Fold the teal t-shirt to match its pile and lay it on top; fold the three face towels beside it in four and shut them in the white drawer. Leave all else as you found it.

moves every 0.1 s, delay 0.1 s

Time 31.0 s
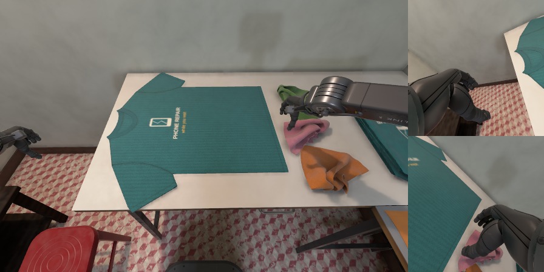C551 R569612357500600500499500600056t513505605i518574606m503574605r490575602l477576591e618544280 L377618333511599512551504414057t513495605i518426605m503426605r490425602l477424591e373541240 E500552

L552516527496517500500e502547527
L555509530497519502500e505536535
L557501531498520503500e508526539
L555494531498521505500e510517542
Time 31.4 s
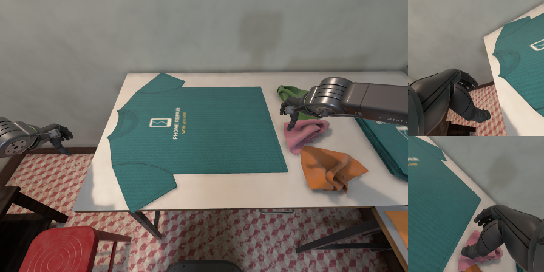C551 R569613357500600500499500600056t513505605i518574606m503574605r490575602l477576591e617543280 L394624341513599504534499406057t513495605i518426605m503426605r490425602l477424591e373558247 E500552

L550488528499520507500e511510540
L543486524499518507500e511504536
L535486519500515507500e510499531
L527487515500512506500
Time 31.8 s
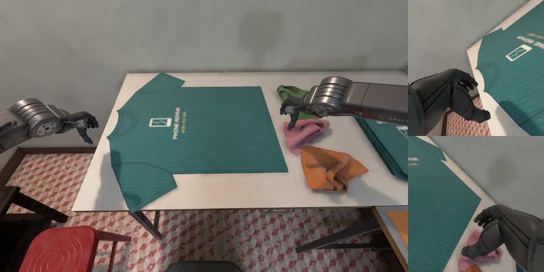C551 R569613357500600500499500600056t513505605i518574606m503574605r490575602l477576591e617543279 L410621351506600500512499401057t513495605i518426605m503426605r490425602l477424591e376562260 E500552

L520490510500509505500
L513493506500506503500
hold
hold
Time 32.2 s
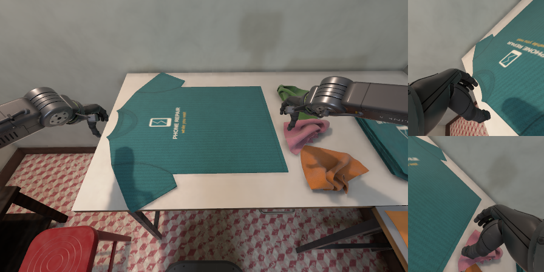C551 R569612357500600500499500600056t513505605i518574606m503574605r490575602l477576591e617543279 L417618354501600499502499400057t513495605i518426605m503426605r490425602l477424591e378561267 E500552

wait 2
R499500499
R495500498499502504500
R488501496497505511500
R478500493494510521500
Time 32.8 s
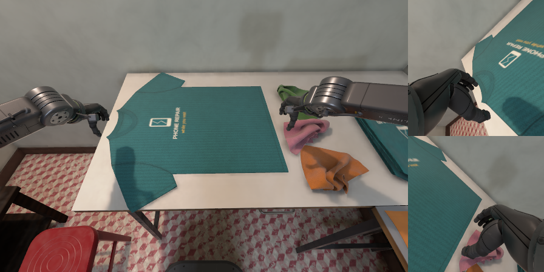C551 R568613356497600499500501600056t513505605i518574606m503574605r490575602l477576591e617543280 L417618355501600500501500400057t513495605i518426605m503426605r490425602l477424591e378561267 E500552

R467499491491516531500e499503502 L500499499
R458495489486522541500e499503502
R450489490482528550500e499504502
R445480492477535557500e498506504
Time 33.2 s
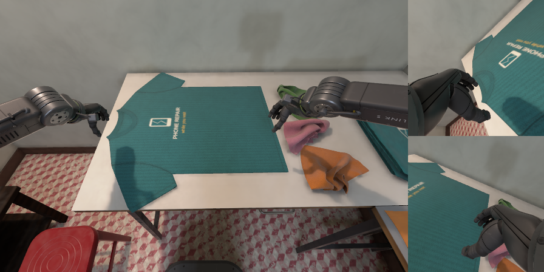C551 R555612353460591492517516597056t513505605i518574606m503574605r490575602l477576591e617544280 L417617355501600500501500400057t513495605i518426605m503426605r490425602l477424591e378561267 E500552

R445469497470541564500e498508504
R449460504463547570500e498509504
R458453512457552576500e499510502
R472449522450555580500e498510502
